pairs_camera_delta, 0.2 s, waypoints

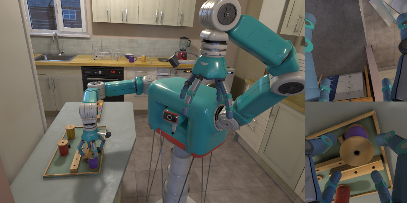R -289 237 932, -5 92 39, -84 17 -51, 72, tips 0 -43 123, 42 0 123, 0 43 123, -42 0 123. L 134 6 507, -5 92 40, -64 -33 69, 126, tips 0 73 123, 73 0 123, 0 -73 123, -73 0 123. Base. Camera 703, 5 -92 -39

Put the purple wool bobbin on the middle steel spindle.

R: position x=-1 y=+20 z=+8 grip=-1 thumb thumb_x=+0 thumb_y=+0 thumb_z=+0 index index_x=+1 index_y=+0 index_z=+0 middle middle_x=+0 middle_y=+0 middle_z=+0 ring ring_x=+0 ring_y=+0 ring_z=+0 | base forward=+0 left=+0 turn_left=+0.0
